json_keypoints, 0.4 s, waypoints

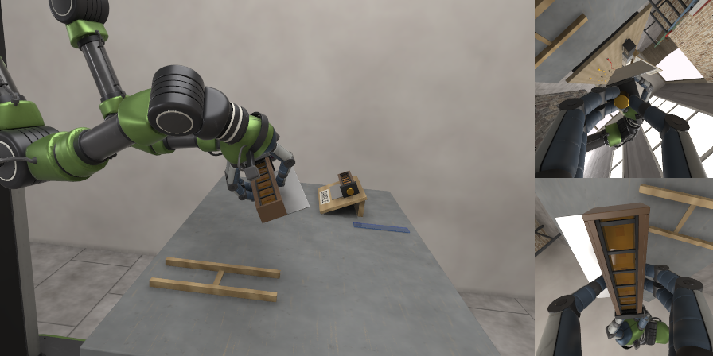R 694 -251 209, 25 57 -78, -91 -14 -39, 38, tips 0 -26 145, 12 29 146, -12 29 146. L 669 -151 232, 25 -93 -26, 68 -2 73, 11, tips 0 14 144, 12 -14 146, -12 -15 146. Base. Camera 753 -922 408, -8 96 -27, 99 10 7
{"right": {"points": [664.9, -319.7, 303.5, 720.5, -247.1, 220.6, 668.3, -255.4, 198.2], "thumb": [0.0, -25.8, 144.7], "index": [11.5, 28.7, 146.0], "middle": [-11.5, 28.8, 146.3]}, "left": {"points": [639.8, -38.7, 262.7, 680.1, -151.2, 243.4, 658.9, -150.6, 220.8], "thumb": [0.0, 13.8, 144.1], "index": [11.5, -14.1, 145.8], "middle": [-11.5, -14.7, 146.2]}, "base": [0.0, 0.0, 0.000]}

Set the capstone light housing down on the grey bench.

{"right": {"points": [677.8, -318.3, 310.2, 715.7, -247.9, 218.2, 675.4, -255.4, 205.8], "thumb": [0.0, 1.7, 133.0], "index": [11.5, 4.8, 138.5], "middle": [-11.5, 3.3, 137.4]}, "left": {"points": [639.8, -38.5, 264.3, 670.2, -153.1, 243.5, 669.0, -148.1, 223.8], "thumb": [0.0, -0.7, 137.9], "index": [11.5, -2.1, 140.8], "middle": [-11.5, -0.7, 140.2]}}
